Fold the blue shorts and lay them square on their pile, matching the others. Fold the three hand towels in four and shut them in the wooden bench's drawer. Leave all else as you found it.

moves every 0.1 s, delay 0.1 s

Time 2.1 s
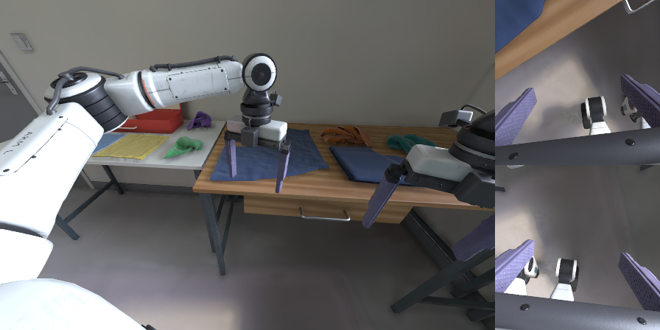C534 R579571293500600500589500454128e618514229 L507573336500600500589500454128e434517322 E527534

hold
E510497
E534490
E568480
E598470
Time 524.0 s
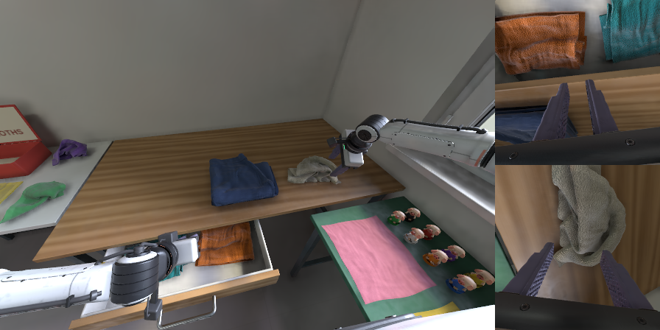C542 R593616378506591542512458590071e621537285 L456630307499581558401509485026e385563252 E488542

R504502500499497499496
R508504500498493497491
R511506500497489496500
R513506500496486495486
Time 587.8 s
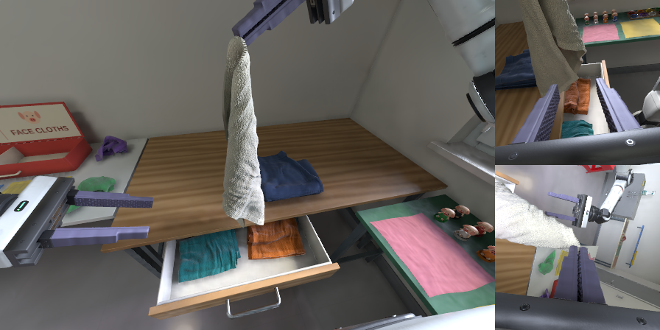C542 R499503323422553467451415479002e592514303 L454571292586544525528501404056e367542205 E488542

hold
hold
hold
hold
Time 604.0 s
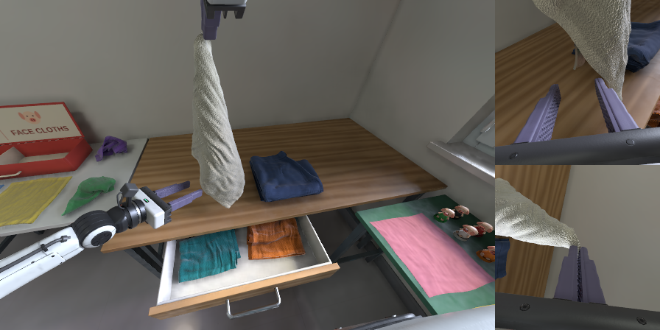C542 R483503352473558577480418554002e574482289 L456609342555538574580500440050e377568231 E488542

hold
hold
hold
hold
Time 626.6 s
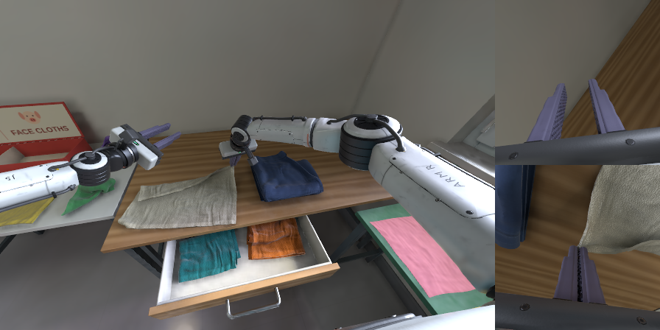C542 R486619385480589542408498460002e557541312 L438572378525518595582548469034e381538254 E488542

L498522499488480485500e510516512
L499533492484480487500e510514511
L503542482480482489500e511512512
L508548472476484492500e511513511
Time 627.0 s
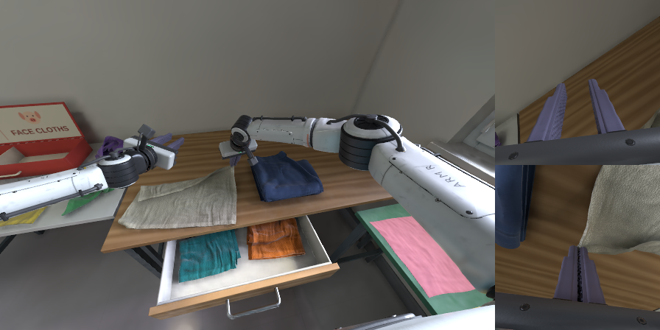C541 R486619385480589542408498460002e557541312 L438585375503537593596525487034e385544259 E488542

L513551463473488495500e512513511
L516550455472491497500e511513509
L519546449472494498500e510511508
L522540445472497499500e510509508
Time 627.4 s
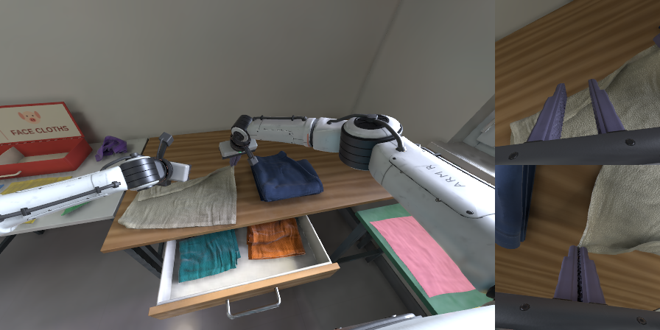C542 R486618385480589542408498460002e557541312 L445606356494571570598516493034e390550263 E488542

L522533444473500500500e510510507
L521526445475502500500e508510505
L517519449478503500500e507508504
L515513456481504500500e507507504
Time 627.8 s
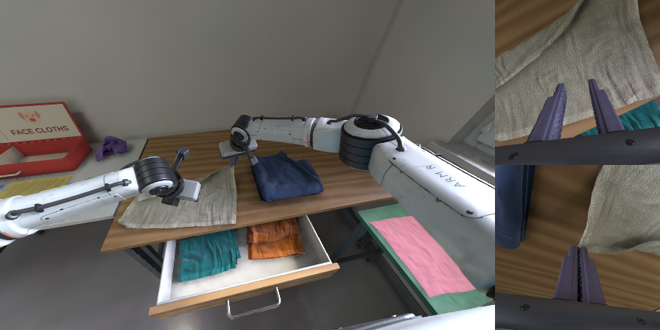C542 R486618385480589542408498460002e557541312 L454618332495592540598512485034e393554266 E488542

L512509463484504500500e506506503
L509505471488504501500e505504503
L506503480492503501500e504504502
L503501489495501500500e502502501
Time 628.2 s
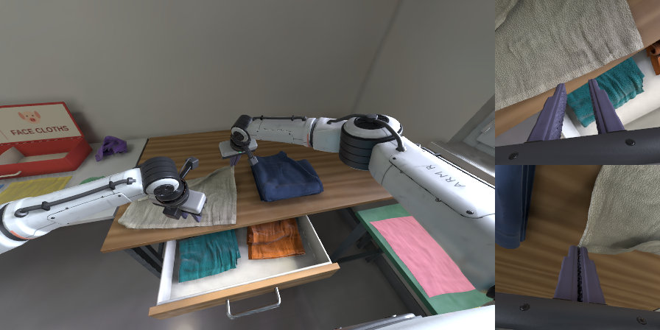C542 R486618385480589542408498460002e557541312 L458621319496597522597510477034e395556267 E488542

hold
hold
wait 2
L501501501
L507502503500498500500
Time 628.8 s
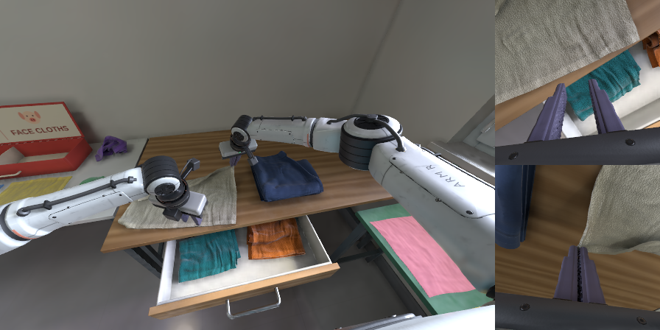C542 R486618385480589542408498460002e557541312 L458621318496598520597509477034e396556267 E488542

L515504507500496500500
L524507511500494500500
L530508513499493500500
L532509514499492499500
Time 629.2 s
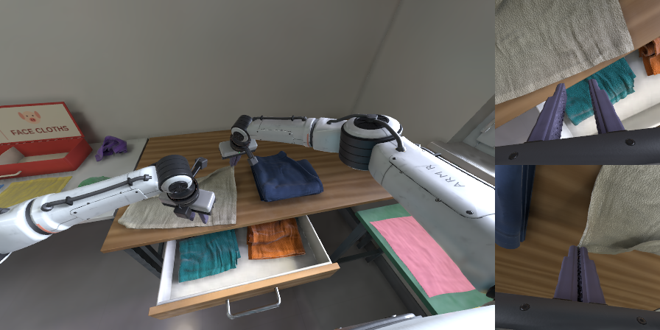C542 R486618385480589542408498460002e557541312 L466623321495598519598509484034e406559273 E488542

L531510514500492499500
L530513514500492500500
L529516513500491500500
L527520512501491499500
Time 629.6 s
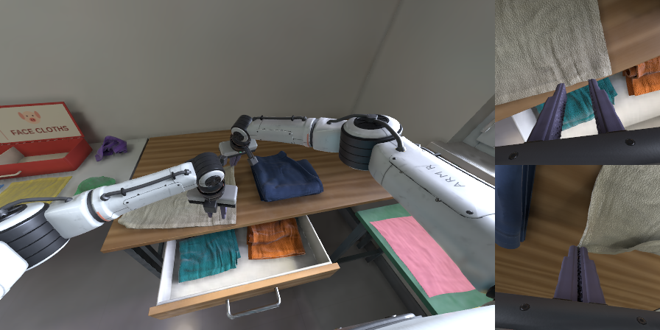C542 R486618385480589542408498460002e557541312 L479628327492598517600508496034e421562279 E488542

L524522511501492499500
L519519509501494499500e522505503
L513513506501496499500
L506506503
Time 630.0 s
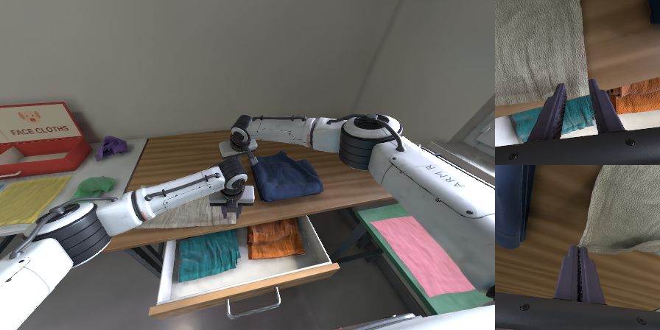C542 R486618385480589542408498460002e557541312 L489637332491598517599507508034e432565280 E488542

hold
hold
L501502499500500500497
L501505498500500500493
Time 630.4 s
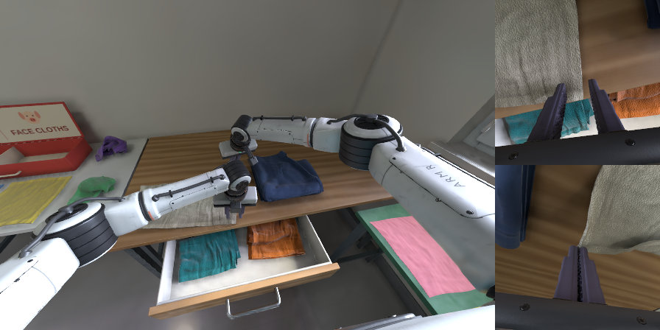C542 R486618385480589542408498460002e557541312 L490638332492598517599507508034e432565280 E488542

L501508496
L501509496500500500492
L501510498
L500510499
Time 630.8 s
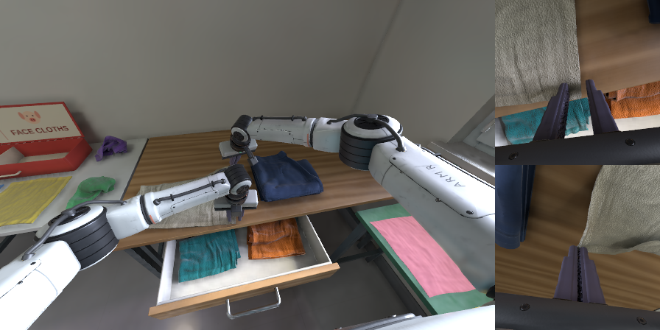C542 R486618385480589542408498460002e557541312 L490642331492598517599507509026e433567280 E488542

L500508500
L500506500
hold
hold
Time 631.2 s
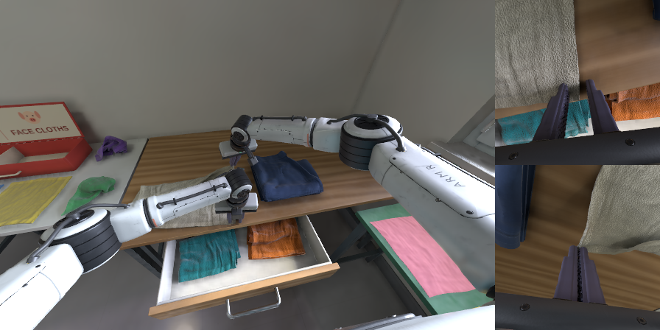C541 R486618385480589542408498460002e557541312 L490644331492598517599507508026e433568279 E488542

hold
L498503500499500500495
L497503500499500500490
L496503500
L495503500500500500486
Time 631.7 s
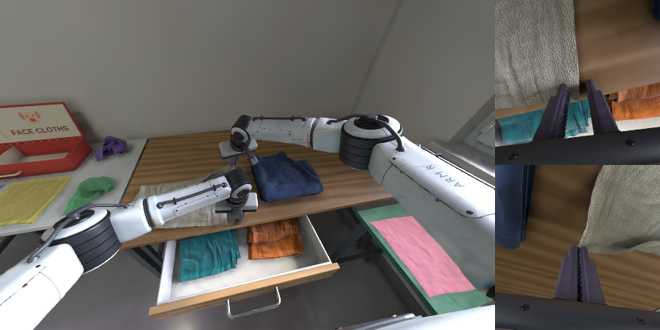C541 R486618385480589542408498460002e557541312 L490644331491598516599507508017e433568279 E488542

L496504499
L496504499500500500496
L495504499500499500500
L495504500
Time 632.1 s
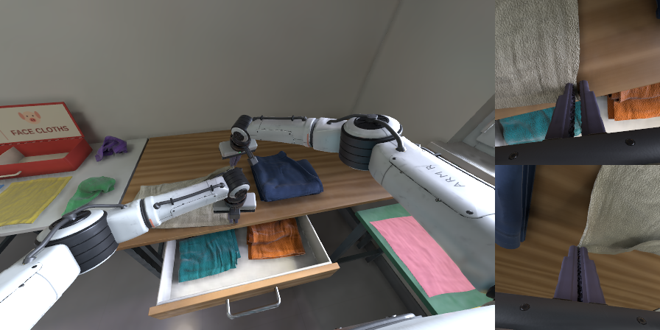C541 R486618385480588542408498460002e557541312 L489643331492598517599507508008e431568279 E488542

L495504499
L495504499
hold
hold
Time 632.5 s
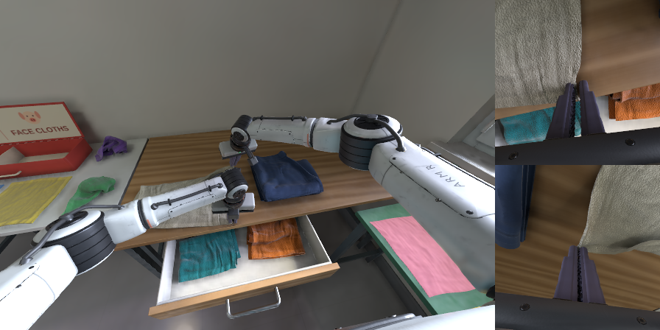C541 R486618385480589542408498460002e557541312 L488643331492598517599506509008e430568279 E488542

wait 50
L497504500
L497500501
L496494502
L497486503500500500495
L499481504
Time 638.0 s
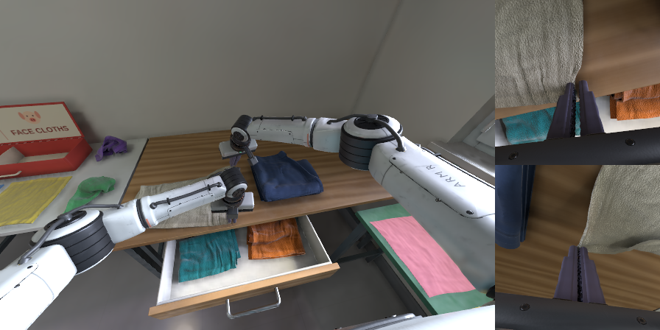C542 R486618385480589542408498460002e557541312 L487642331492598517599507509006e430567279 E488542

L500486503
hold
hold
hold
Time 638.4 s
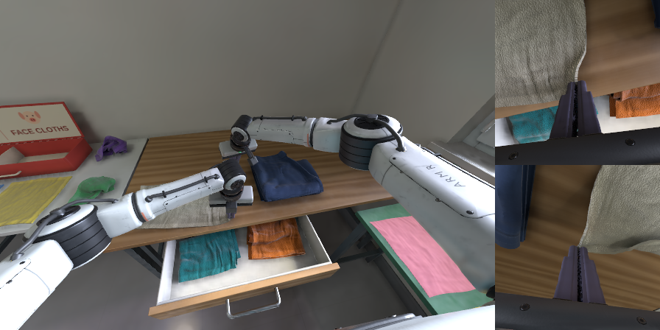C542 R486618385480589542408498460002e557541312 L487637332492598517599506509003e429566280 E488542

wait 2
R498495501500502501500 L499490497500501500500
R495489503499504501500 L497479495501502500500
R492483505499507501500 L495467493501503500500e486484503
R491479506499508502500 L494460491501504499500e483480503
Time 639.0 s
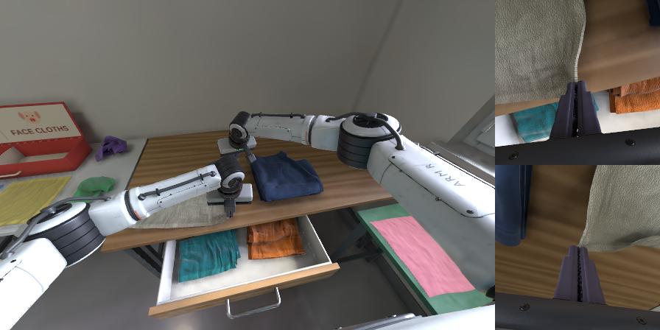C542 R484614386481589542406496465002e555539312 L486629330493598518600506506003e425562280 E488542

R492476506499509502500 L494457490501505499500
R494475505498509502500 L493457490500505500500
R496473503498510503500 L490457492500506501500
R499470501498512504500e498482498 L487457494501507502500
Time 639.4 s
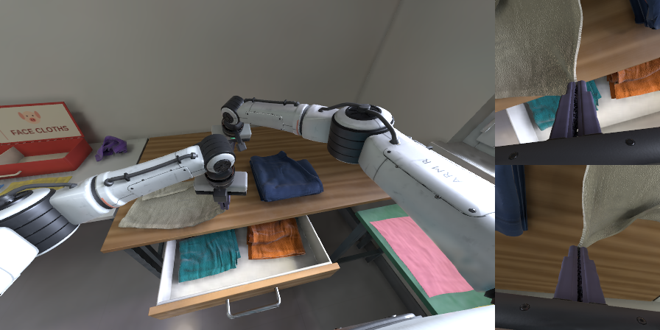C542 R481602388483589542402490481002e550535311 L482607326495598521600506497003e418554280 E488542

R501467500498513505500e500479499 L485458495502509503500
R501466499498512506500 L482459496502509503500e484474498
R501465498498512506500 L480460498501509503500e481467496
R502464499497513506500 L479461498501510503500e480463494
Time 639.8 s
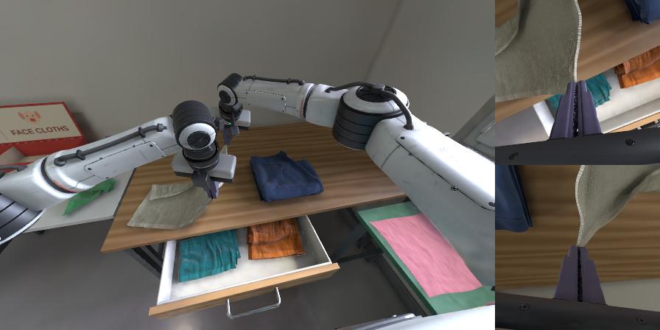C542 R482589388483589543402483498002e551526311 L475592324494597524598509485003e411543280 E488542

R503462498497513506500 L479461498501510503500
R504462497498512506500 L478460499501510503500e483469490
R505462496498513506500 L479460500502510504500e482463487
R506463494497514507500 L479461499502511504500e485464486
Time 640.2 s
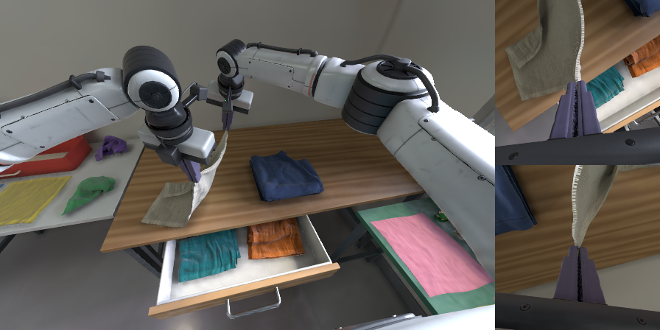C542 R483572386483589543405474517002e552518309 L465574324494596528594515470003e403527275 E488542

R508464492498514508500 L480462499503512505500e486474486
R510465490499514509500 L480463500503513506500e489474486
R513465486499514510500 L481464500504514507500e490472484
R514465483499514510500 L482464500504514507500e491475484
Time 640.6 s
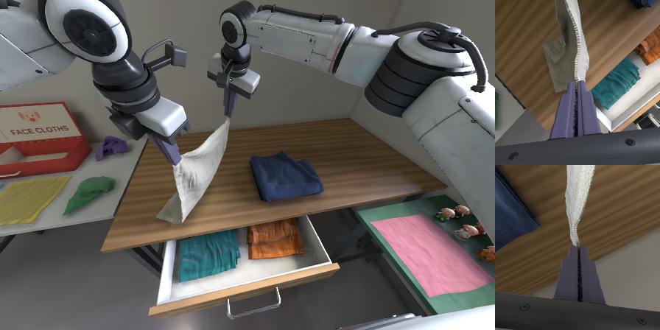C542 R489554381480587545417460539002e561510308 L456555324492593535584526451003e397515268 E488542

R515467480498513510500 L483465500504514507500e492484487
R516468479498513510500 L483467501504513507500e493487488
R516470478498514510500 L484470502503513507500e493482485
R516472476498514510500 L486471502503514507500e494481484
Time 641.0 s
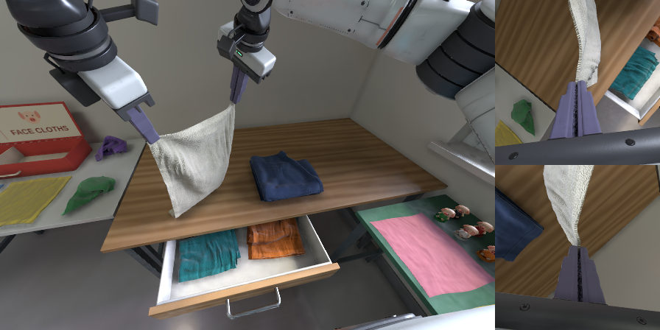C542 R494542373477585548431451554002e573504304 L449543324491591541571535439003e394508262 E488542

R514474475498513510500 L489473503504514508500
R513478475498512510500 L491477503504513509500
R511480474497511511500 L492480504504513510500
R511482472497510512500 L493482504504513510500
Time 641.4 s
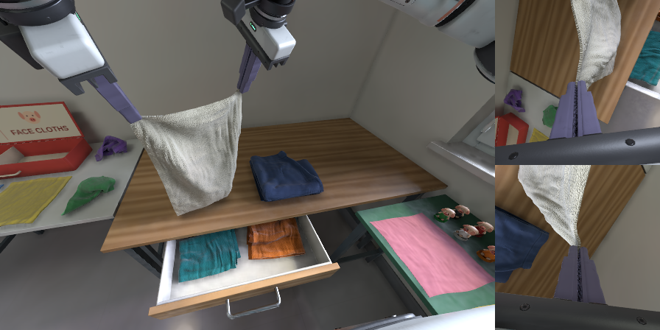C542 R500531361472582550451443566002e584500300 L445532325488587548552547428003e393503258 E488542

R511483471497510511500e525494487 L494483503504513511500
R510485470497510511500 L496484503504513511500
R510485469497510511500 L496485503504512511500
R510486470497510511500 L496485503504512510500
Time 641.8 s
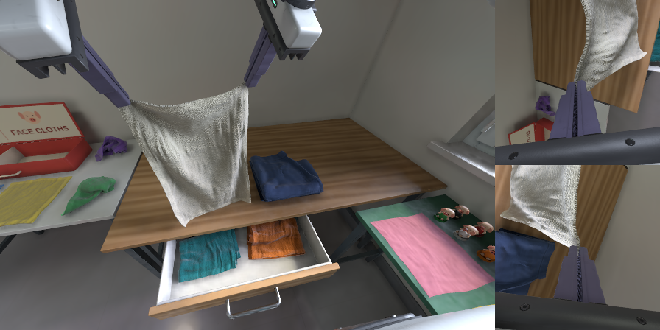C542 R505524348466578552472438574002e595499294 L443525327485582556529557423003e393501257 E488542

R508488476498508509500 L496488503503510508500
R505491484499505506500 L497492502502507505500
R502496492499503503500 L499496501501504503500
R501499498499501501500
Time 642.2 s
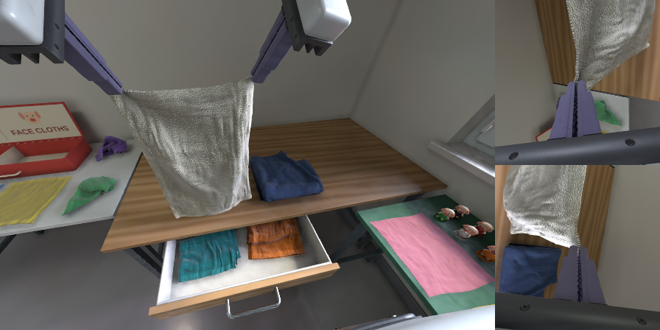C541 R507521341463576554485438577002e600499291 L442522328484578560515562423003e392500255 E488542

hold
hold
hold
hold
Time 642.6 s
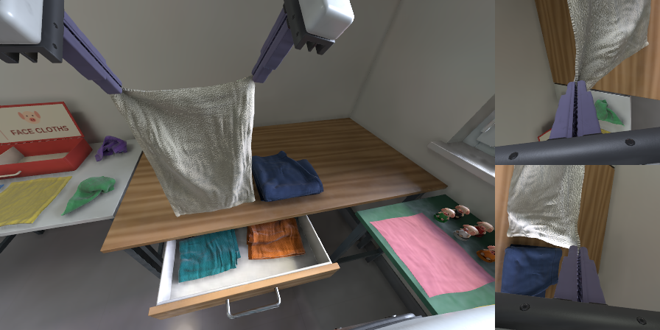C542 R507520341463576554485438577002e600499291 L442522327484578560515562423003e392500255 E488542

hold
hold
hold
hold
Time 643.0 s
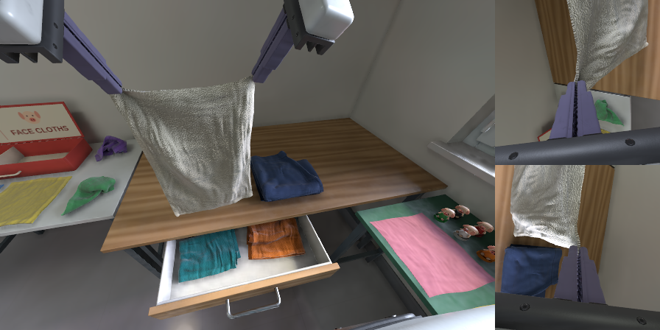C542 R507521341463576554485438577002e600499291 L442522327484578560515562423003e392500255 E488542

hold
hold
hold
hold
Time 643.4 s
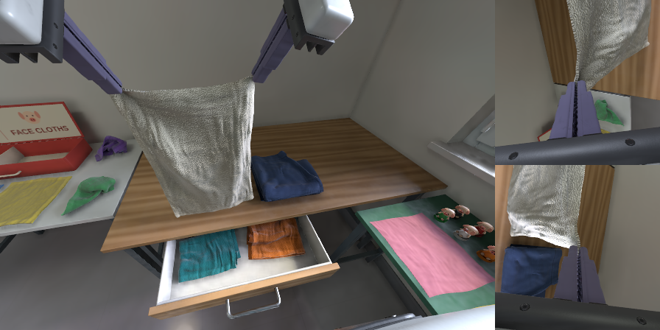C542 R507521341463576554484438577002e600499291 L442522327484578560515562423003e392500255 E488542

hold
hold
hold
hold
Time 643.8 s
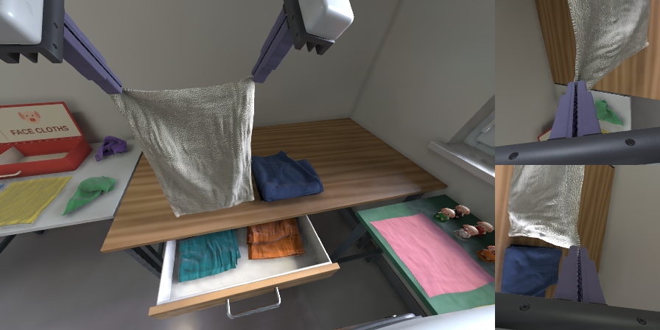C542 R507521341463576554484438577002e600499291 L442522327484578560515562423003e392500255 E488542

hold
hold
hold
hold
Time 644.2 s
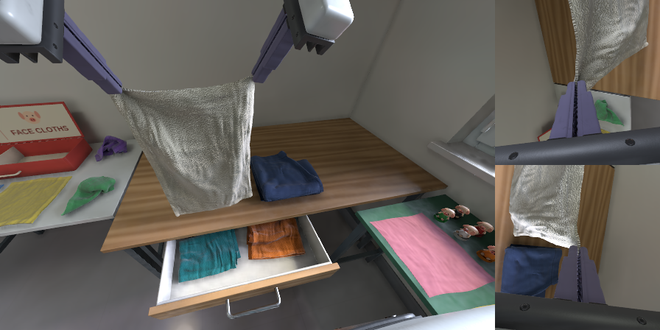C542 R507521341463576554484438577002e600499291 L442522327484578560515562423003e392500255 E488542

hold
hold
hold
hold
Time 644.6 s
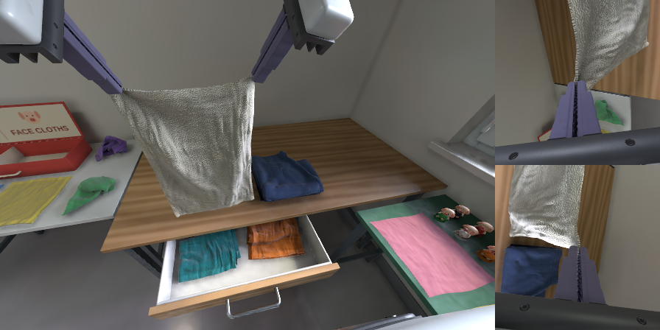C542 R507521341463576554484438577002e600499291 L442522327484578560515562423003e392500255 E488542

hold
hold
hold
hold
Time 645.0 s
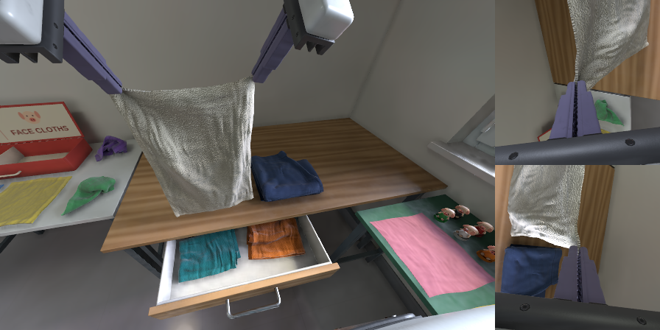C542 R507521341463576554484438577002e600499291 L442522327484578560515562423003e392500255 E488542

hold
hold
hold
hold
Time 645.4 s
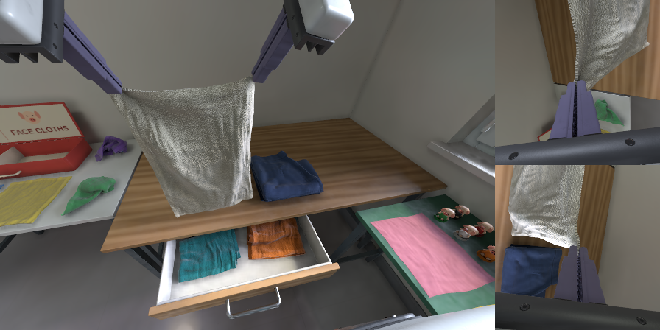C542 R507521341463576554484438577002e600499291 L442522327484578560515562423003e392500255 E488542

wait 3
R500502498 L500502498
R501505495 L501504495
R502507492 L501506492
R502508490 L502507491
R502508490e506500496 L502508490
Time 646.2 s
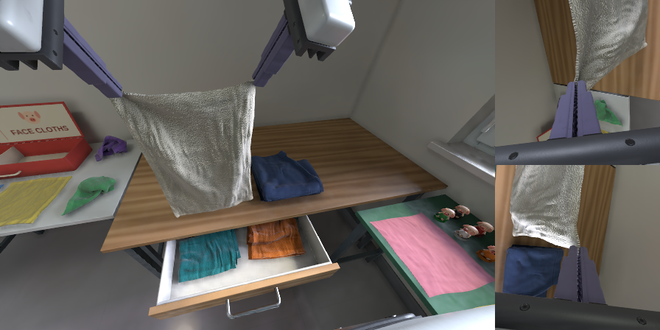C542 R508523338463576554485438577002e602500291 L442524325484578560515562423003e391501254 E488542

R502508490 L502509490499500499500
R502508490499500501500 L502509490
R502509491 L502508490
R502507493 L501506492
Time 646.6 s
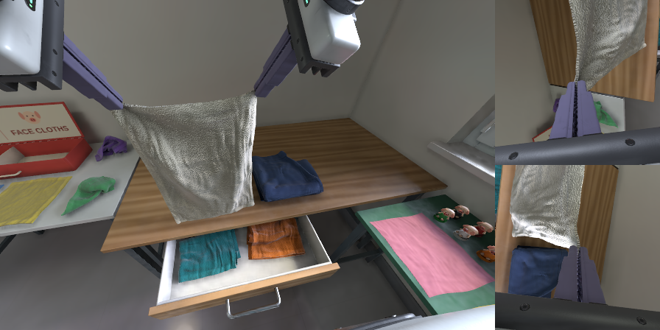C542 R509527334463576553485438577002e605501289 L443527321485579560516561423003e389502253 E488542

R502505494 L501504495
L501502498
hold
hold
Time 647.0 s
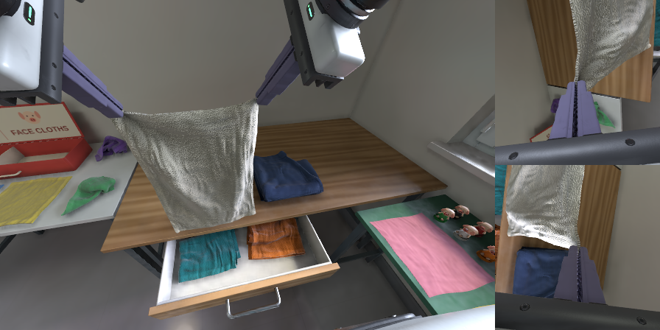C542 R509528332463576553485438577002e605501289 L444529319485579560516561423003e388503253 E488542

L500500500
hold
hold
hold
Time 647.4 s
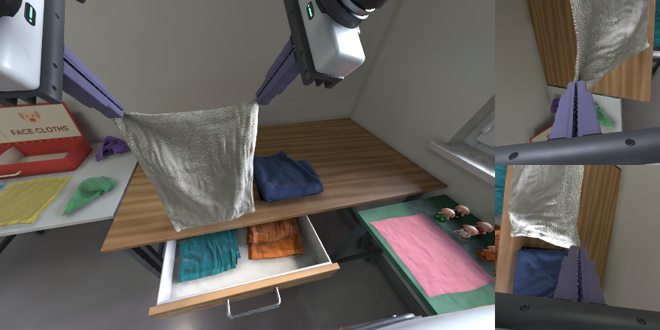C542 R509528332463576553485438577002e605501289 L444529319485579559516561423003e388503253 E488542

hold
hold
hold
hold
